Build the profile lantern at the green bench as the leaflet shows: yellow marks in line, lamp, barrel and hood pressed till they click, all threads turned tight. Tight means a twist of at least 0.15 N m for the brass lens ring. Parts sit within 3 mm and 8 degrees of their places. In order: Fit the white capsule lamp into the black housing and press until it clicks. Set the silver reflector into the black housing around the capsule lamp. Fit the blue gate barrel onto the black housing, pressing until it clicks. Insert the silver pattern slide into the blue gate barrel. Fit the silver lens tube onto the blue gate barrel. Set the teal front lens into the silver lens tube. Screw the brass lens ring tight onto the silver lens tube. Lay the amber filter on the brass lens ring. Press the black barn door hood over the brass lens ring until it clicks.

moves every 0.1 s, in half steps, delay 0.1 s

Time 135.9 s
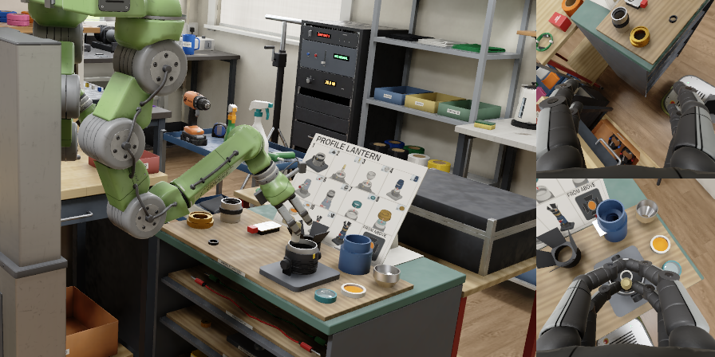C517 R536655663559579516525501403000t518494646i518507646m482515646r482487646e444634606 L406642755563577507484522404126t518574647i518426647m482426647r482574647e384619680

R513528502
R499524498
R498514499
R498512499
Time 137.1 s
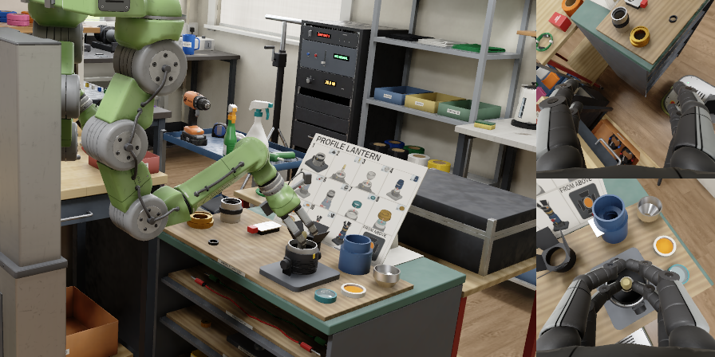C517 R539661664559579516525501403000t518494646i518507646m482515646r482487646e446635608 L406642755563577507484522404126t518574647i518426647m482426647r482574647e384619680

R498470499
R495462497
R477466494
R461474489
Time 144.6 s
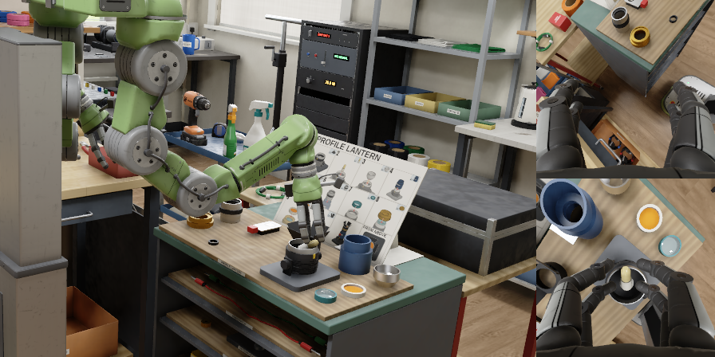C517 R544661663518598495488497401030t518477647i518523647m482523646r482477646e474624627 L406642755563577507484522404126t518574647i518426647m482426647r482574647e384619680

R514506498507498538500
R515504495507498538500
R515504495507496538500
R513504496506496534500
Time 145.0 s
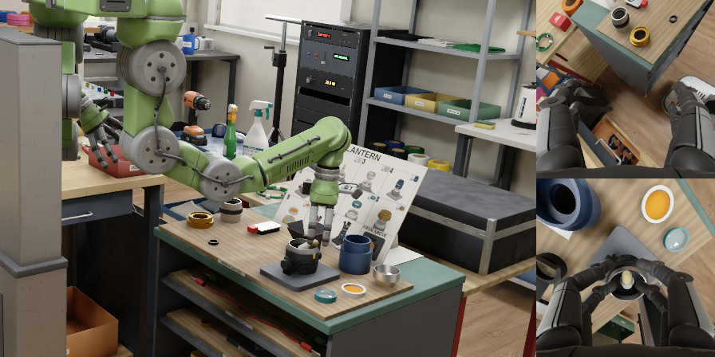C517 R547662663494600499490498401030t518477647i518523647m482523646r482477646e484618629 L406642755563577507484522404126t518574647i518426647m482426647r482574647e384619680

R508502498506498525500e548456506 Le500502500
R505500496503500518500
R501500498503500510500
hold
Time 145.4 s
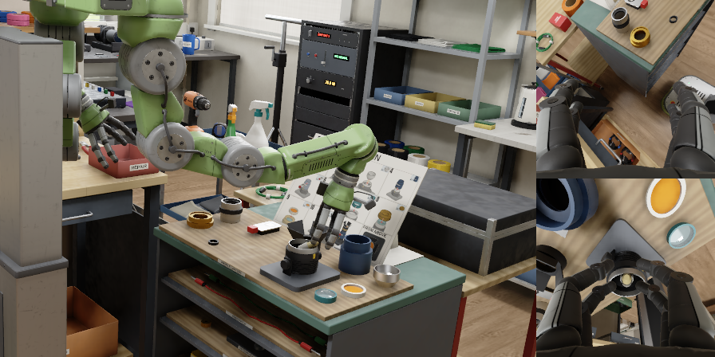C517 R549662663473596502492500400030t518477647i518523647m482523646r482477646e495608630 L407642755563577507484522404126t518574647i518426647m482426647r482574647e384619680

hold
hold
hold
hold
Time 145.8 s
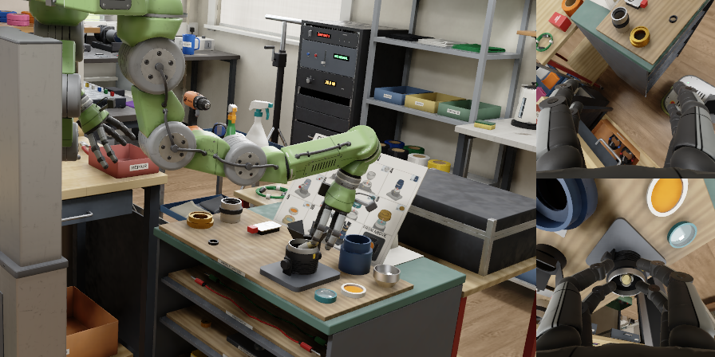C517 R549663663473596503492500400030t518477647i518523647m482523646r482477646e495608630 L406642755563577507484522404126t518574647i518426647m482426647r482574647e384619680

R498504499
R497512497500502500500
R497514497
R499510498
R500504500
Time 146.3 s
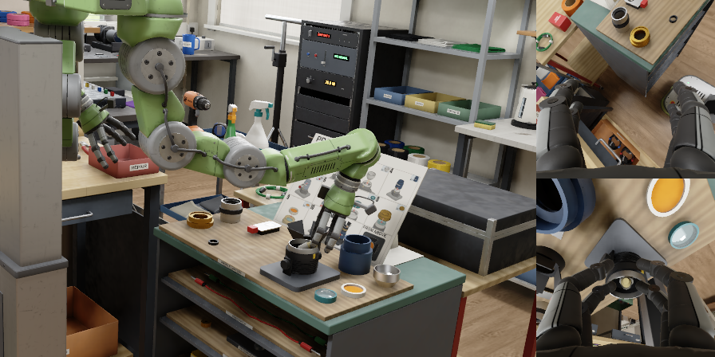C517 R549665663472596503491500400030t518477647i518523647m482523646r482477646e495610630 L406642755563577507484522404126t518574647i518426647m482426647r482574647e384619680

R498504499
hold
Rt500503500i500497500m500499501r500502500
Rt500506500i500495500m500496501r500504500
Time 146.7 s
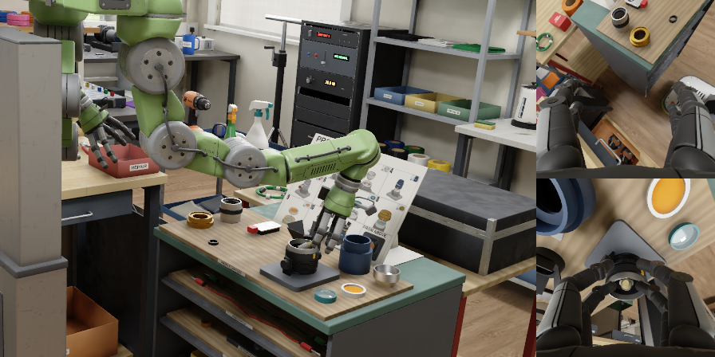C517 R549665663473596503491500400030t518477647i518523647m482523646r482477646e495610630 L406642755563577507484522404126t518574647i518426647m482426647r482574647e384619680

hold
Rt500506500i500495500m500496500r500504500
Rt500506500i500495500m500495500r500504500
Rt500505500i500495500m500495500r500504500
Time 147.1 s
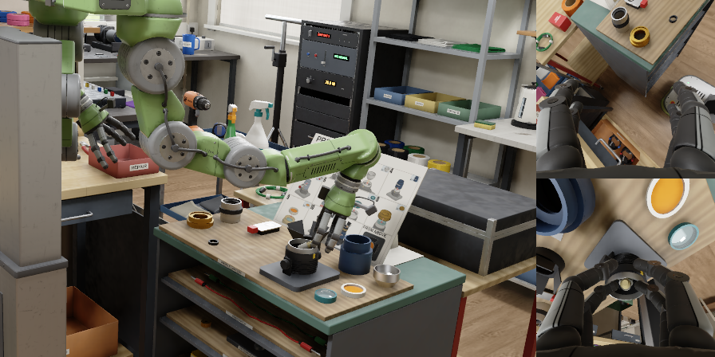C517 R549665662473596503491500400020t518483647i518518647m482521647r482481646e495610630 L406642755563577507484522404126t518574647i518426647m482426647r482574647e384619680

Rt500505500i500495500m500495500r500504500
Rt500505500i500495500m500495500r500504500
Rt500505500i500495500m500495500r500504500
Rt500505500i500495500m500494500r500504500
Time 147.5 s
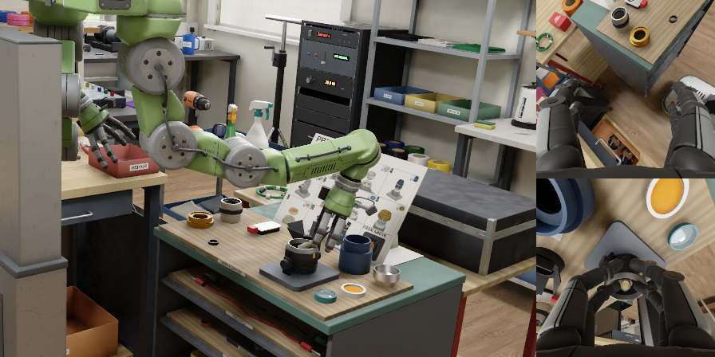C517 R549665662473596502491500400007t518489647i518513647m482519647r482485646e496610630 L406642755563577507484522404126t518574647i518426647m482426647r482574647e384619680

Rt500505500i500495500r500504500
Ri500495500m500494500r500505500
Rt500501500i500497500m500498500r500501500
Rt500504498i500494497m500493498r500506498
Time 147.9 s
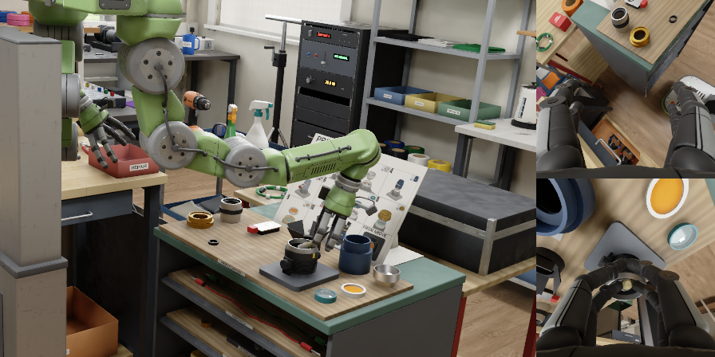C517 R549665662473596502491500400000t518494647i518508648m482518647r482488647e496610630 L406642755563577507484522404126t518574647i518426647m482426647r482574647e384619680

Ri500495497r500505498
Rt500505498i500494497m500492498r500506498
Rm500492498
R496504499499500498500
R494498500498500494500
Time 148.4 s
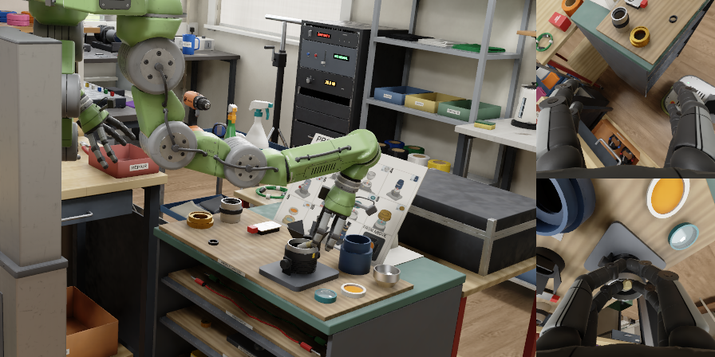C517 R549665663473596502491500400000t518495647i518508647m482517647r482489647e495610630 L406642755563577507484522404126t518574647i518426647m482426647r482574647e384619680

R494490500496498487500t500504498
R492482500493496477500
R490476501493494471500i500495498
R487474504492494467500t500503498
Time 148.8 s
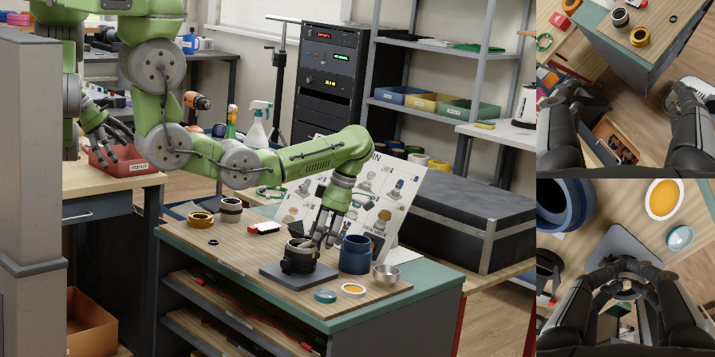C517 R548663663484599499493497400000t518495647i518508647m482516647r482489647e488613630 L407642755563577507484522404126t518574647i518426647m482426647r482574647e384619680

R485478505489494466500
R485484505489494464500
R485486505491494463500
R483490505491494465500
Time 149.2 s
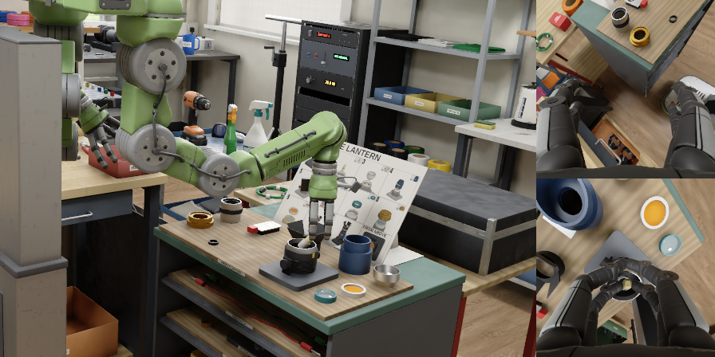C517 R546659664509599492496493400000t518495646i518508647m482516647r482489647e476619628 L406642755563577507484522404126t518574647i518426647m482426647r482574647e384619680

R482490503491494465500
R480492504493492464500
R480492502493492462500i500496498
R478496503493494462500
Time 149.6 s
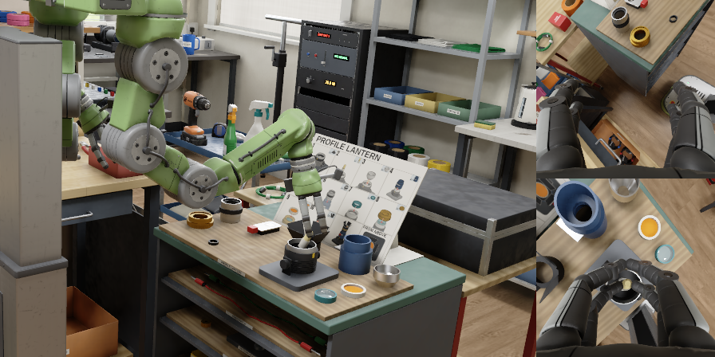C517 R544657664531594489498489401000t518495646i518508647m482516647r482489647e468623626 L406642755563577507484522404126t518574647i518426647m482426647r482574647e384619680

R478496503493494462500t500503499
R480498502493494464500
R482498501496494468500
R485500500496496474500
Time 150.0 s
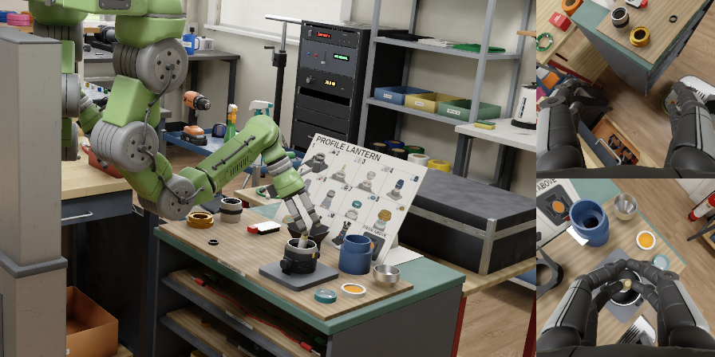C517 R540655665558580487499484401000t518495647i518508646m482516647r482489647e455630618 L406642755563577507484522404126t518574647i518426647m482426647r482574647e384619680

R489500499497498482500t500502498
R494500500499498490500
hold
hold
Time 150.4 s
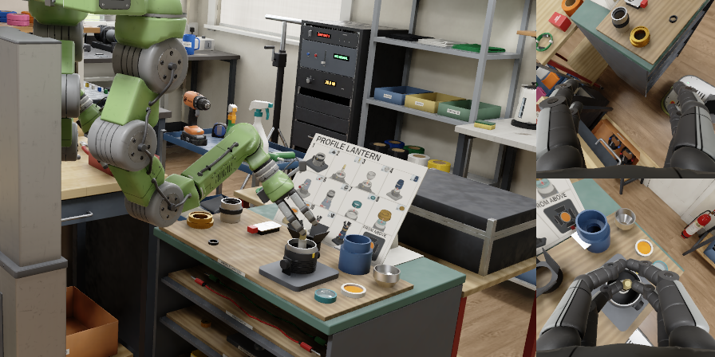C517 R539655666567573487499483401000t518494646i518507646m482516647r482489647e452631615 L406642755563577507484522404126t518574647i518426647m482426647r482574647e384619680

hold
R499498498501508502500
R499498498503516503500
R499498498504526505500
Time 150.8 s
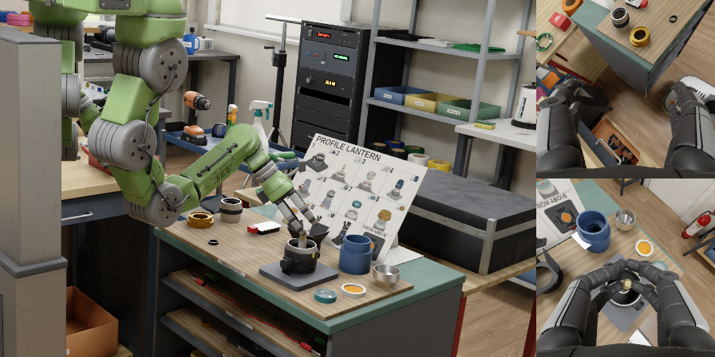C517 R539655665567573486498483401000t518494646i518507646m482516647r482489647e452631615 L406642755563577507484522404126t518574647i518426647m482426647r482574647e384619680

R499498498504532505500
R501498498504536505500
R501500498504538505500
R501498498503538503500
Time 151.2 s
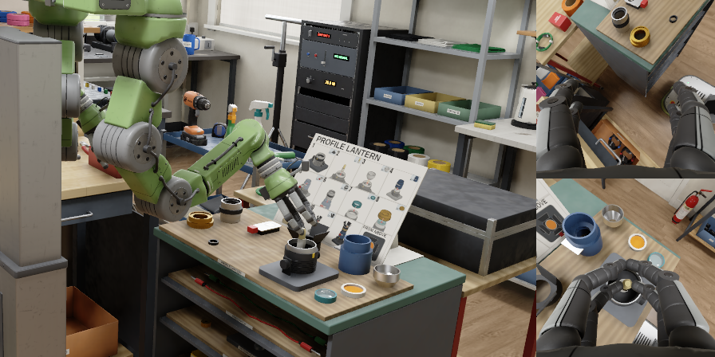C517 R539655665560576475478485404000t518494646i518507646m482516647r482489647e457629621 L406642755563577507484522404126t518574647i518426647m482426647r482574647e384619680

R499498498500538500500
R499498498499538498500
R501498498499538498500
R501498498499536496500
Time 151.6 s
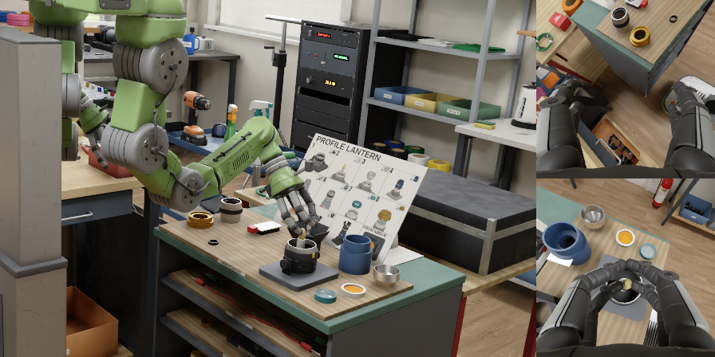C517 R539655664549576459450486415000t518494646i518507646m482516647r482489647e464625631 L406642755563577507484522404126t518574647i518426647m482426647r482574647e384619680

R501500498497534497500
R499500498497528497500
R499498498499520496500
R499498496499512498500
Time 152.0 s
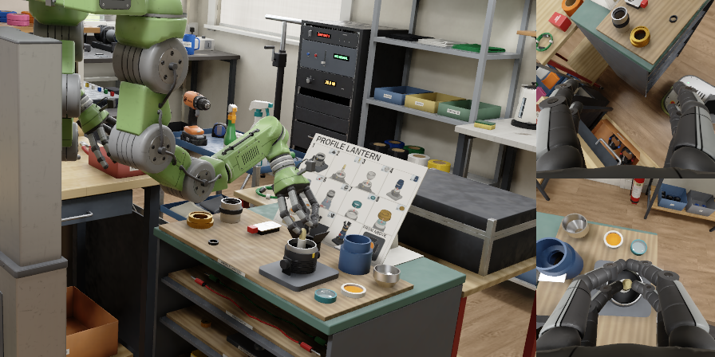C517 R539655664541574447432486428000t518494646i518507646m482516647r482489647e468622636 L406642755563577507484522404126t518574647i518426647m482426647r482574647e384619680

hold
R499498496500500500500
hold
R499500498
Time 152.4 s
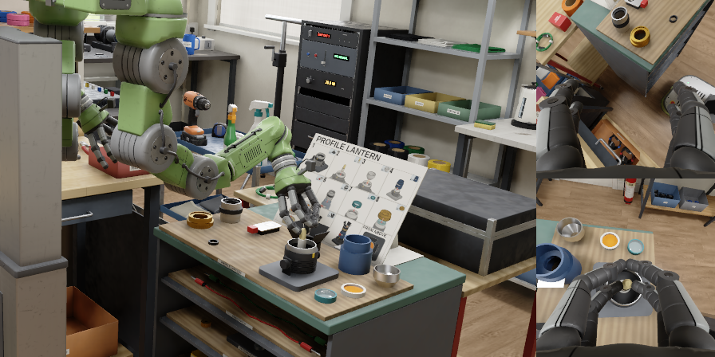C517 R539655664540574446429487430000t518494646i518507646m482516647r482489647e468621637 L406642755563577507484522404126t518574647i518426647m482426647r482574647e384619680

hold
R499504498
R499508498
R499510498
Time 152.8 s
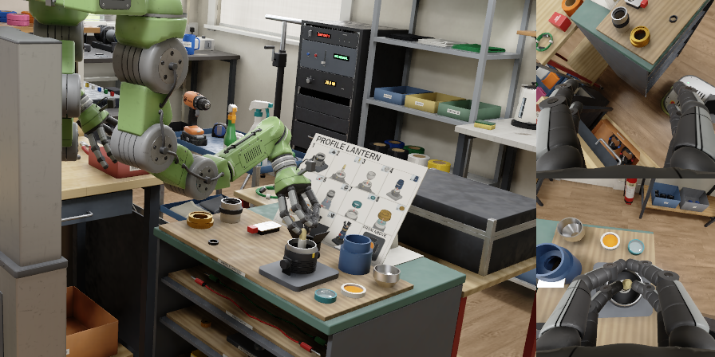C517 R539656664540574446430486430000t518494646i518507646m482516647r482489647e468622637 L406642755563577507484522404126t518574647i518426647m482426647r482574647e384619680

R499508498
R498508499
R498508499
R499506498
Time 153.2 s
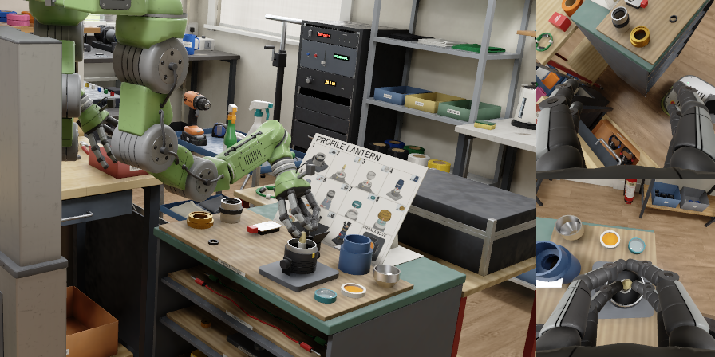C517 R539658664540574446430486430000t518494646i518507646m482516647r482489647e468622637 L406642755563577507484522404126t518574647i518426647m482426647r482574647e384619680

R499502498i500497499
hold
hold
Rt500502499
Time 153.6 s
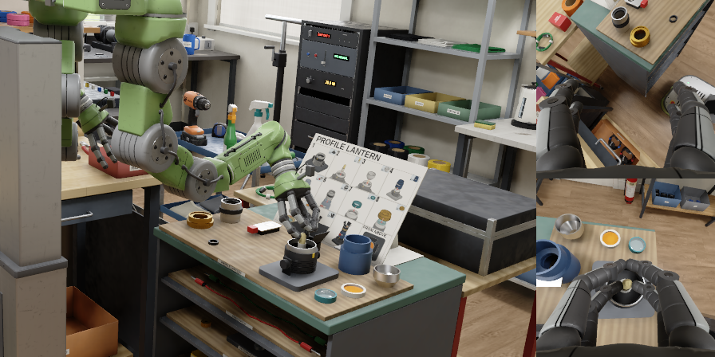C517 R539658664540574446430487430000t518494646i518507646m482516647r482489647e468622637 L406642755563577507484522404126t518574647i518426647m482426647r482574647e384619680

Rt500496500i500503500m500497499r500501499
Rt500487500i500511500m500502499r500494499
Rt500483501i500516501m500505500r500490500
Rm500506500r500490500
hold
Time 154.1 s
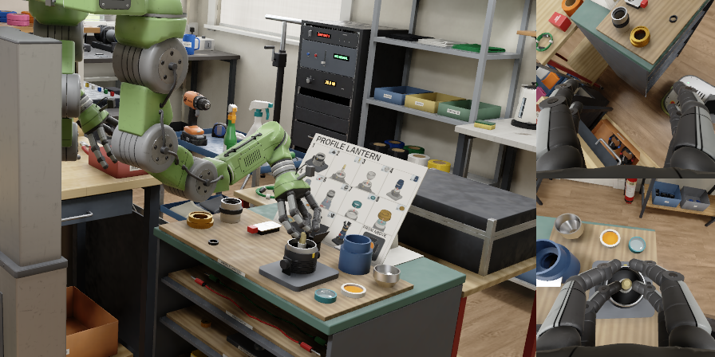C517 R539659664540574446430486430016t518484646i518515646m482517646r482484646e468623637 L406642755563577507484522404126t518574647i518426647m482426647r482574647e384619680

Rt500498500i500503500m500502500r500497500
hold
R499498498500498500500t500501500i500499500r500501500
R499500496502492499500
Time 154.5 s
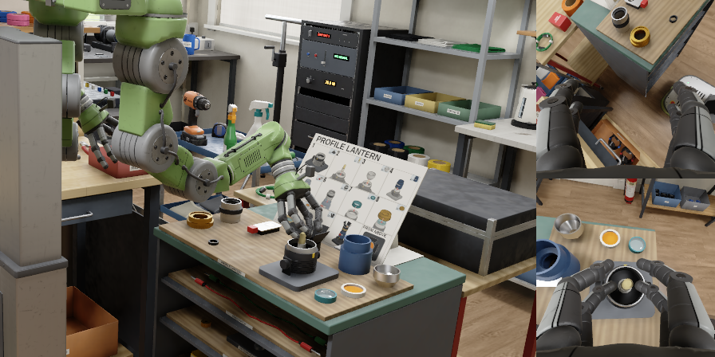C517 R539658664540574446430486430030t518477647i518523647m482522647r482478647e468623637 L406642755563577507484522404126t518574647i518426647m482426647r482574647e384619680

R499504496504484501500
R498506494508476500500t500501500
R498506492510468499500
R500508492510464499500
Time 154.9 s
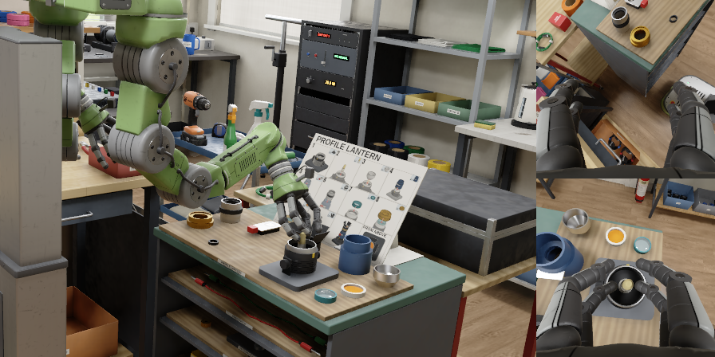C517 R539659664546576454439489421028t518478647i518522647m482522647r482479647e466625633 L406642755563577507484522404126t518574647i518426647m482426647r482574647e384619680

R500508494510462499500
R501508496513462500500
R499506496513466500500
R499504496511474501500
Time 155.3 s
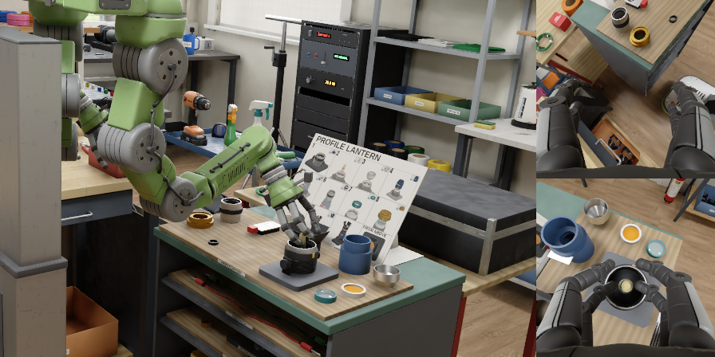C517 R539661663555579474462496407028t518478647i518522647m482522647r482479647e459630623 L406642755563577507484522404126t518574647i518426647m482426647r482574647e384619680

R499502498506482500500
R499502498502490499500
hold
hold
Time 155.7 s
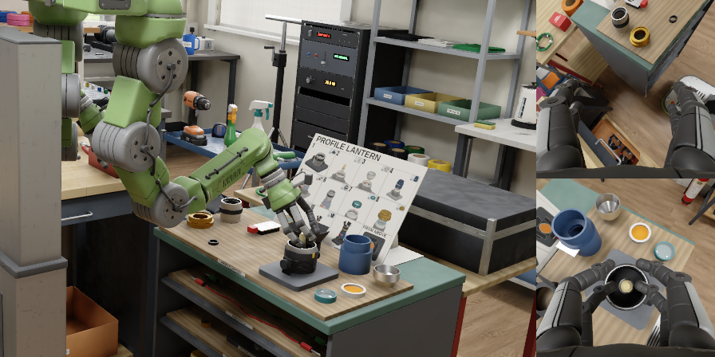C517 R540662663558580483473499404028t518478647i518522647m482522647r482479647e455632618 L406642755563577507484522404126t518574647i518426647m482426647r482574647e384619680

Rt500501500i500498500m500499500
Rt500505500i500494500m500495500r500505500
hold
Rt500505500i500494500m500495500r500505500
Rt500505500i500494500m500494500r500505500
